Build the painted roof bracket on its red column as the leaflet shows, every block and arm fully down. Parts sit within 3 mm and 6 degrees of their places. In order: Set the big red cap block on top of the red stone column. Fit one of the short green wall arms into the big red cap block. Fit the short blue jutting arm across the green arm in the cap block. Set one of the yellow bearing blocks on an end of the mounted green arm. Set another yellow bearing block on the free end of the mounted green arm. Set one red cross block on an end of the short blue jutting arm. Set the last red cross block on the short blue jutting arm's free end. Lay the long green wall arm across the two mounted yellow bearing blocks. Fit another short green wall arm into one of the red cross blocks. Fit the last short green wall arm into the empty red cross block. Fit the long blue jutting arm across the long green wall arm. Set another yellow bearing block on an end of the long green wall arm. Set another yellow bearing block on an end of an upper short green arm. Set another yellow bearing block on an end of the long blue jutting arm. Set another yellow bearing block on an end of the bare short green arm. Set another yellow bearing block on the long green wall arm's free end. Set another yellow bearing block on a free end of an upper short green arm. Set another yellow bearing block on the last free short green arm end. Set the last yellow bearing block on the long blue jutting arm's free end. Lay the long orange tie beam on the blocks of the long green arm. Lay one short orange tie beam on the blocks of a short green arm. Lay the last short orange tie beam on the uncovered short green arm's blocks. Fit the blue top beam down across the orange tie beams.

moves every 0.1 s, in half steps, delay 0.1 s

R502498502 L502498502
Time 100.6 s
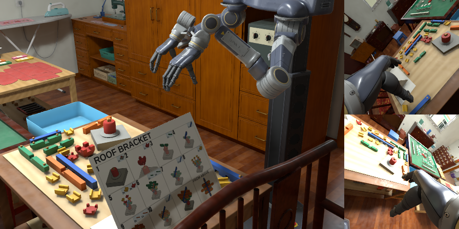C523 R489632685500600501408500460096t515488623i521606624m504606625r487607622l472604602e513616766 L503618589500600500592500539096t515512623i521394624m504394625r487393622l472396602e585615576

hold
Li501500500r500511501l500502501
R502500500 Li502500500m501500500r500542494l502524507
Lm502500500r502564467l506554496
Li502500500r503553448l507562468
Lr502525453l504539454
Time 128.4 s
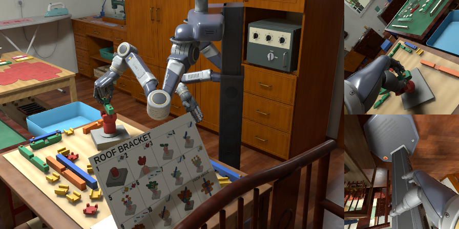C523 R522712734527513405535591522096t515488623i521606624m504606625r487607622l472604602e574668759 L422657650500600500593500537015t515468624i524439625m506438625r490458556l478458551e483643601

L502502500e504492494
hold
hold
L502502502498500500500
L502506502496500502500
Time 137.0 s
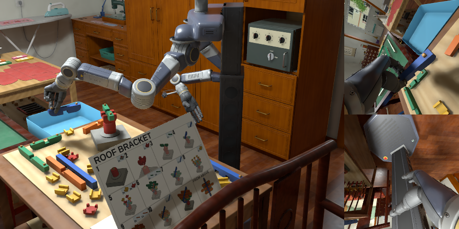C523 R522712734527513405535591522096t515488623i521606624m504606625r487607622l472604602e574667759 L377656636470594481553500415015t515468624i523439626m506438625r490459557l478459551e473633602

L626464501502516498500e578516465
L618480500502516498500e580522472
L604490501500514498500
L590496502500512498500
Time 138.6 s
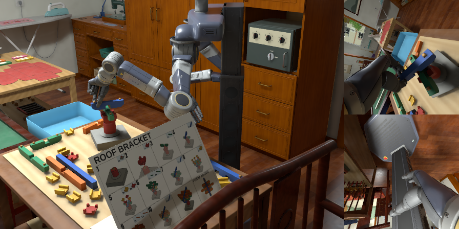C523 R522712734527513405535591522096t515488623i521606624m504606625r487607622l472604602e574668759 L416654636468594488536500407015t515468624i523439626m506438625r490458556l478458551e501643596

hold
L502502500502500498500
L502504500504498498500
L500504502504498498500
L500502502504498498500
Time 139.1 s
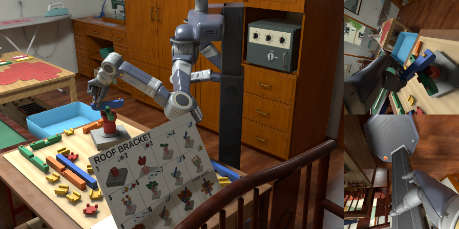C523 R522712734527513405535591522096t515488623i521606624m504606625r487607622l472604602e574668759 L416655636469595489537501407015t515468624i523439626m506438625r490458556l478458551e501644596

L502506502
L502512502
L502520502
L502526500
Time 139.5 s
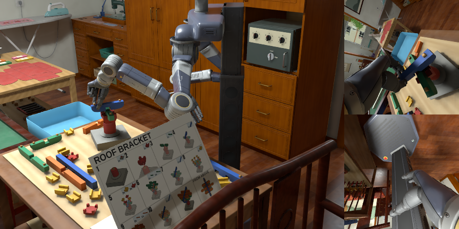C523 R522712734527513405535591522096t515488623i521606624m504606625r487607622l472604602e574668759 L416657636470595490538502407015t515468624i523439626m506438625r490458556l478458551e502646597

L502524500
L502520502
L502514502
L502510502
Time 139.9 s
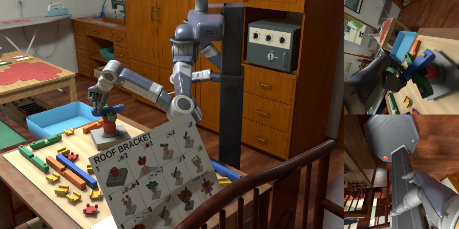C523 R522712734527513405535591522096t515488623i521606624m504606625r487607622l472604602e574668759 L416663636470595490538502407015t515468624i523439626m506438625r490458556l478458551e504649599

L502506502
hold
hold
hold
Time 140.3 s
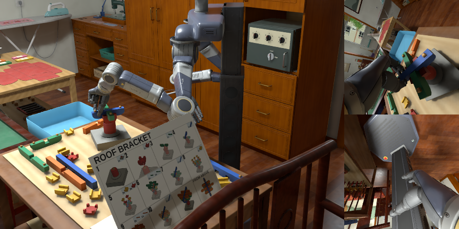C523 R522712734527513405535591522096t515488623i521606624m504606625r487607622l472604602e574668759 L416664636470595490538502407015t515468624i523439626m506438625r490458556l478458551e504650600

Lt501488497i499507498m500506498
Lt501500500i500501500m500501500
Lt500501500i500498500m500499500
Lt500502500i500497500m500497500
Lt500503500i500496500m500496500
Lt500508500i500492500m500492500r500501502l500501501
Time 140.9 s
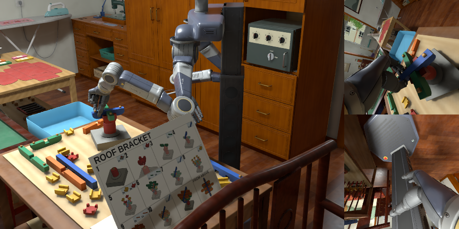C523 R522712734527513405535591522096t515488623i521606624m504606625r487607622l472604602e574668759 L416664636470595490538502407019t515470624i523437626m506436625r490458556l478458551e504650600

Lt500511500i500489500m500490500r500503503l501503503
Lr500501506l501502506
Lt500505500r500501504l500501504
Lr500500503l500500502
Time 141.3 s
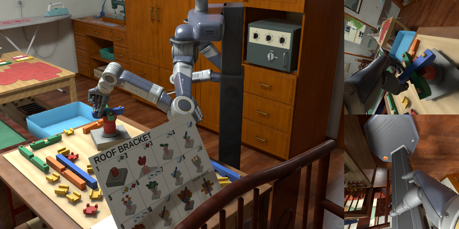C523 R522712734527513405535591522096t515488623i521606624m504606625r487607622l472604602e574668759 L416664636470595490538502407040t515481624i523425626m506426625r490460560l479460555e504650600

Lr500500502l500500502
Lr500500502
L502496502r500500502
L502492502r500500502l500500502
L498484500r500500502
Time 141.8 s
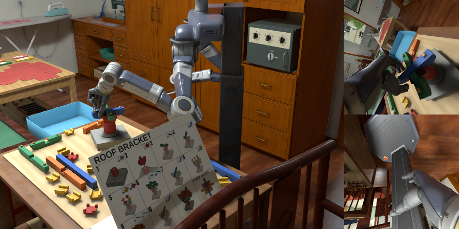C523 R522712734527513405535591522096t515488623i521606624m504606625r487607622l472604602e574668759 L416663636470595490538502407042t515482624i523425626m506425625r490460564l478460558e504649599

L494476494502498498500
L483472487502494496500l501501501e479470485
L470474478503490492500
L456478469505484490500
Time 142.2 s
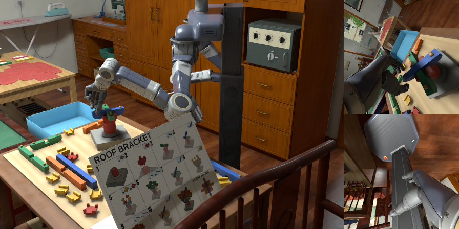C523 R522712734527513405535591522096t515488623i521606624m504606625r487607622l472604602e574668759 L412658633474596491542502409042t515482624i523425626m506425625r490460566l479461559e499644597

L441488460505480488500
L431502453507478485500
L424516447509474485500
L424534445511474485500e445476510
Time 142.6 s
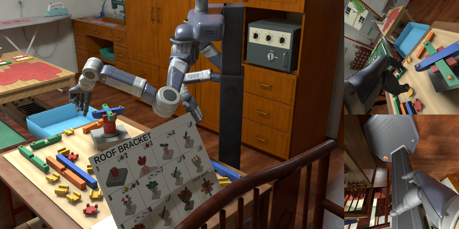C523 R522712734527513405535591522096t515488623i521606624m504606625r487607622l472604602e574668759 L398659623487599493557502418042t515482624i523425626m506425625r490460566l479461560e487637597

L428552447511476487500
L439566454509480489500
L451574463505482492500
L466572474504486494500
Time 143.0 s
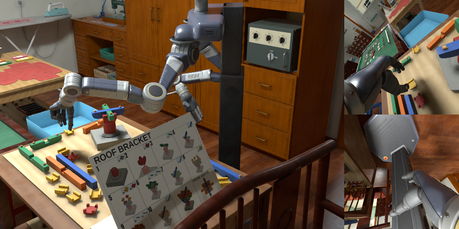C523 R522712734527513405535591522096t515488623i521606624m504606625r487607622l472604602e574668759 L384672612497600500569502428042t515482624i523425626m506425625r490460566l479461560e475636601

L481564483502492498500
L491548491500496500500
L498530498
L500514502
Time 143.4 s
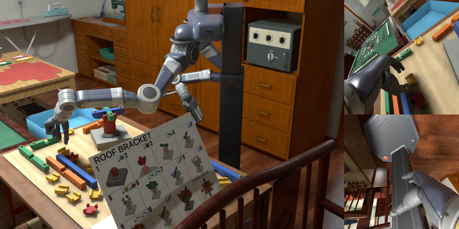C523 R522712734527513405535591522096t515488623i521606624m504606625r487607622l472604602e574668759 L381683610499600501572502431042t515482624i523425626m506425625r490460566l479461560e472638605

L502504502500500500500
hold
hold
L502506502e502498498
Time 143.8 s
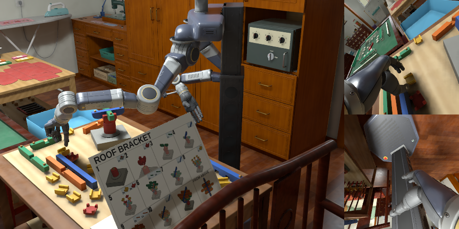C523 R522712734527513405535591522096t515488623i521606624m504606625r487607622l472604602e574668759 L381684610499600501572502431042t515482624i523425626m506425625r491460566l479461560e472639605

L502516502
L502526502
L502532502
L502532502
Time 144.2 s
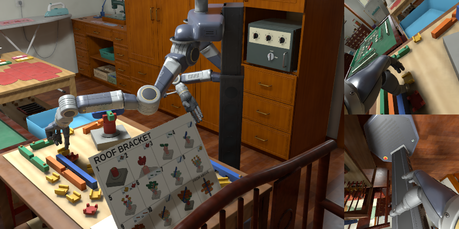C523 R522712734527513405535591522096t515488623i521606624m504606625r487607622l472604602e574668759 L381690610499600501572502431042t515482624i523425626m506425625r490460566l479461560e472640606

L502526502
L502520502
L502514500
L502508502
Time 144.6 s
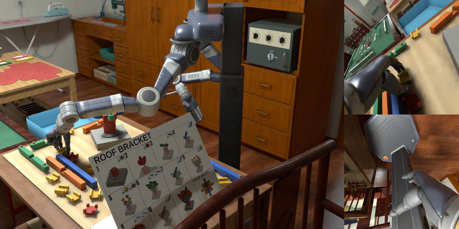C523 R522712734527513405535591522096t515488623i521606624m504606625r487607622l472604602e574668759 L381695610499600501572502431042t515482624i523425626m506425625r490460566l479461560e472642607

L502502502
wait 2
Lt500495500i500507500m500505500
hold
Lt500495500i500507499m500505500
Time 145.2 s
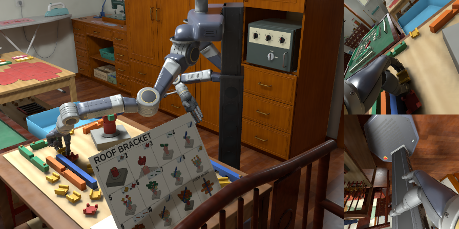C523 R522712734527513405535591522096t515488623i521606624m504606625r487607622l472604602e574668759 L381696610499600501572502431037t515480624i523428626m506428625r491460566l479461560e472642607

Lt500501500i500504499m500505500
Lt500497499m500501499
Lt501491498i500505499m500503499r500499499l500499499
Lt501484497i499506499m500504498r500500497l500500497
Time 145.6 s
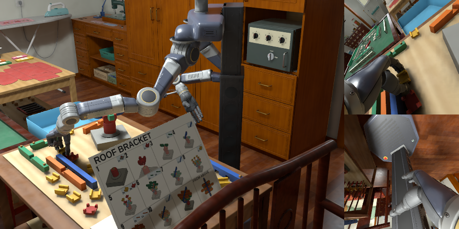C523 R522712734527513405535591522096t515488623i521606624m504606625r487607622l472604602e574668759 L381696610499600501572502431034t515480624i524432625m506431625r491460566l479461559e472642607

Lt501484497i499507499m500506499l501500497
L506494502i499508498m500506498r500500497l501500497
L510486503500494500500i499509498r500500497l501499497
L520470507500488500500m499507498
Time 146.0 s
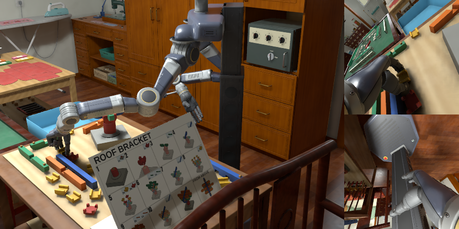C523 R522712734527513405535591522096t515488623i521606624m504606625r487607622l472604602e574668759 L381695610499600501572502431031t515477624i524431626m507430625r491460562l479461556e473643607

L533450514500480502500r499500497l500500498e556508472
L547432517500472502500r499500497l500500498
L562418522500462500500
L574410525500454498500
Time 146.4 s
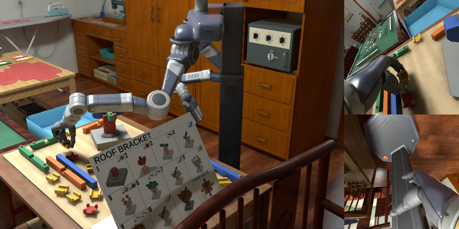C523 R522712734527513405535591522096t515488623i521606624m504606625r487607622l472604602e574667759 L389683612498600501584502445031t515477624i524432626m506431625r490460559l479460553e488645600

L584406530502448498500r500499498l500499498
L593406534502442500500e573492481
L597408536500438500500
L597408536500438498500r500498499l500499499
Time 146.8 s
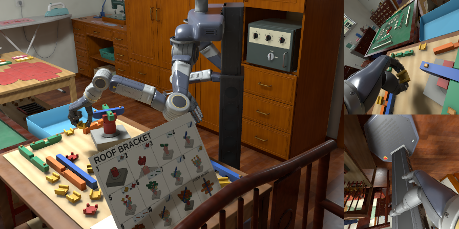C523 R522712734527513405535591522096t515488623i521606624m504606625r487607622l472604602e574667759 L408663619497600500599503484031t515477624i524432626m506431625r490460557l479459551e505644596

L586408530502444498500
L572418525502454498500e495452478
L558434522500462498500e487450479
L545458517500472498500e485462487
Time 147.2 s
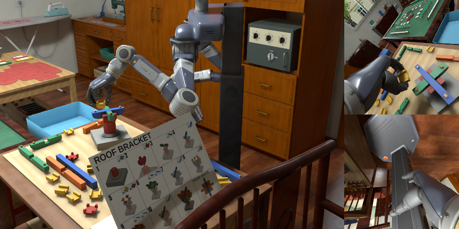C523 R522712734527513405535591522096t515488623i521606624m504606625r487607622l472604602e574668759 L423647624497600500598503520031t515477624i524432626m506431625r490458556l478458551e506638593

L531486512500480498500
L519512509500488498500
L508534505
L504546504
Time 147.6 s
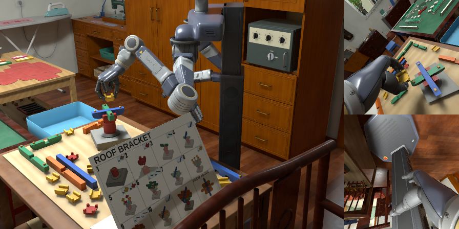C523 R522712734527513405535591522096t515488623i521606624m504606625r487607622l472604602e574668759 L431644627497600499593503536031t515477624i524432626m506431625r490458556l478458551e507637592

L502546502
L502538502500500498500e521522509
L500524502
L500512502500500500500
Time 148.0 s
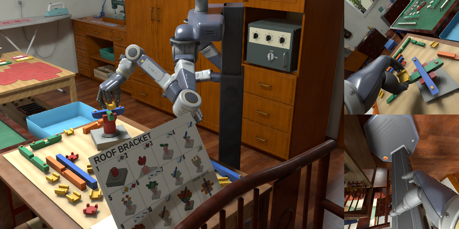C523 R522712734527513405535591522096t515488623i521606624m504606625r487607622l472604602e574668759 L431654627498600499593502536031t515477624i524432626m506431625r490458556l478458551e510642595

hold
L502500502
hold
hold
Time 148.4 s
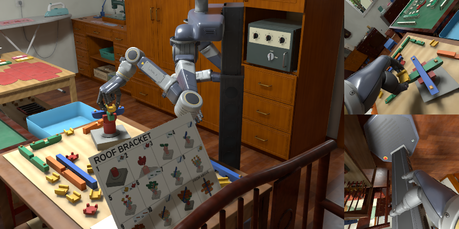C523 R522712734527513405535591522096t515488623i521606624m504606625r487607622l472604602e574668759 L431655627498600499593502536031t515477624i524432626m506431625r490458556l478458551e511643595

hold
hold
L500500500
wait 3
L500500502500498500500
L498500502500496500500
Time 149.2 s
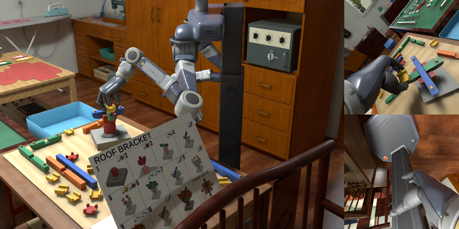C523 R522712734527513405535591522096t515488623i521606624m504606625r487607622l472604602e574668759 L431655626498600499593502536031t515477624i524432626m506431625r490458556l478458551e511643595

L498500502
L500502502498498498500
L500506502
L502510502
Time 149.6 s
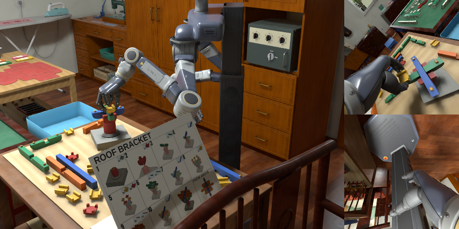C523 R522712734527513405535591522096t515488623i521606624m504606625r487607622l472604602e574668759 L430656627499600498592501538031t515477624i524432626m506431625r490458556l478458551e509643595

L502512502
L502510502
L502506500
L502504500
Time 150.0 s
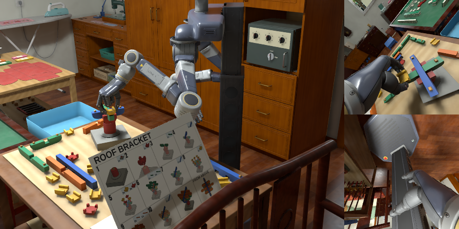C523 R522712734527513405535591522096t515488623i521606624m504606625r487607622l472604602e574668759 L430658627499600498592501538031t515477624i524432626m506431625r490458556l478458551e511644596

hold
hold
Lt501489498i499506499m500505498r500499500
Lt500496500i500502500m500502500
Lt500501500i500499500m500499500r500501500
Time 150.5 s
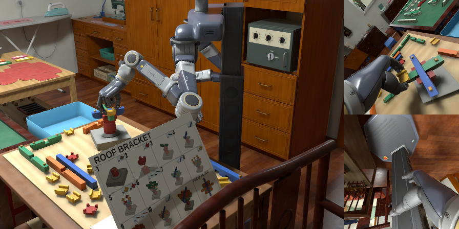C523 R522712734527513405535591522096t515488623i521606624m504606625r487607622l472604602e574668759 L430659626499600498592501538032t515478624i523431626m506431625r490457556l478458551e511644596

Lt500502500i500498500m500498500r500501500
Lt500503500i500497500m500496500
Lt500504500i500496500m500496500
L500498502t500504500i500494500m500494500r500500503l500501503
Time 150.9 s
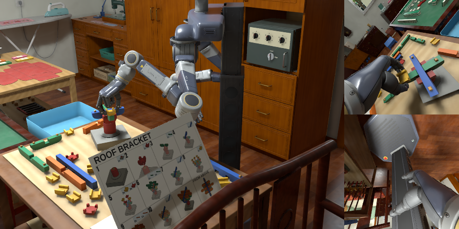C523 R522712734527513405535591522096t515488623i521606624m504606625r487607622l472604602e574668759 L430659627499600498592501538039t515481625i524428626m506427626r490458556l478458551e511645596

Lt500502500m500496500r500501504
Lr500501507l501502506
Lr500500504l500501503
Lr500500503
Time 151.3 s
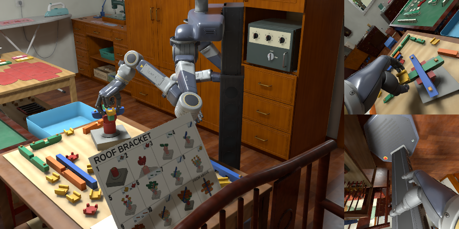C523 R522712734527513405535591522096t515488623i521606624m504606625r487607622l472604602e574668759 L430659627499600498592501538045t514483625i524423626m506423626r490459561l479460555e511644596

L502494502r500500502l500500502
L502486502
L502474502r499500502
L500464502r500500502l500500502
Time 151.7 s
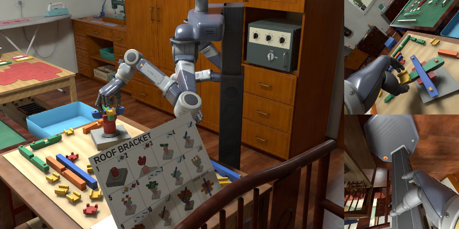C523 R522712734527513405535591522096t515488623i521606624m504606625r487607622l472604602e574668759 L430657627499600498592501538045t515483625i524423626m506423626r490459564l478460558e510644596

L496454504e473466484
L492450507498498500500e463458484
L481458513496498498500e451456485
L469470520496496498500e441444490
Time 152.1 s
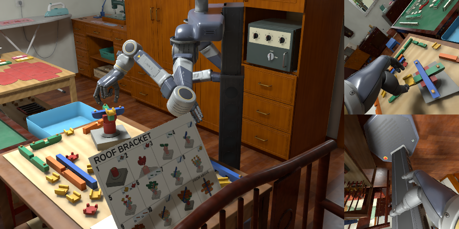C523 R522712734527513405535591522096t515488623i521606624m504606625r487607622l472604602e574667759 L428646628500600497592502539045t515483625i524423626m506423626r490459566l478460559e501634592

L456486529494496496500e435438492
L442502536490494497500e420448505
L429524545488492495500e401468525
L417542552488492495500e393486543
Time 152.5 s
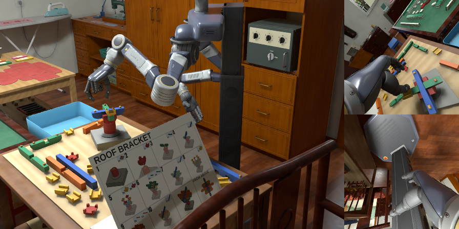C523 R522712734527513405535591522096t515488623i521606624m504606625r487607622l472604602e574667759 L415647635503599490590501543045t515483625i524423626m506423626r490459566l478460559e483624594

L404558559486492495500e388496560
L398572563483490493500e387498574
L402580561483490493500e398506585
L410582556486492495500e416514588
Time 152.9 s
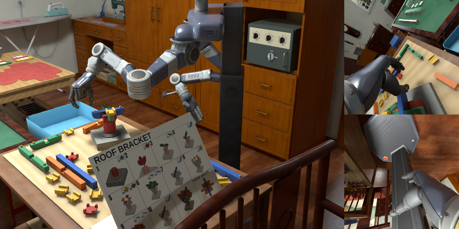C523 R522712734527513405535591522096t515488623i521606624m504606625r487607622l472604602e574668759 L394662647511597479587501549045t515483625i524423626m506423626r490459566l478460559e459623609

L421582549488492495500e434520585
L435580541490494497500e447520580
L448570532492496497500
L459554523494496498500e476524558
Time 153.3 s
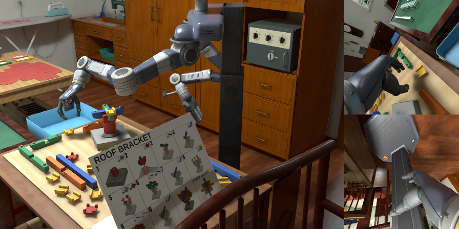C523 R522712734527513405535591522096t515488623i521606624m504606625r487607622l472604602e574667759 L378678656516595472584502554045t515483625i524423626m506423626r490459566l478460559e447627627

L475538516496498498500e487526543
L487524509e494516524
L496510504
L500502500
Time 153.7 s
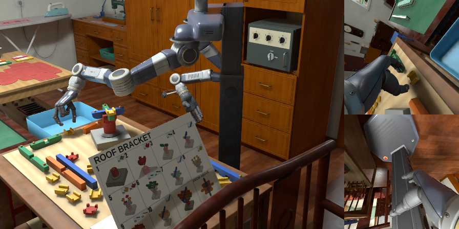C523 R522712734527513405535591522096t515488623i521606624m504606625r487607622l472604602e574667759 L374684658517594471584502554045t515483625i524423626m506423626r490459566l478460559e445630633

hold
hold
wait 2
L502508500
L502518500
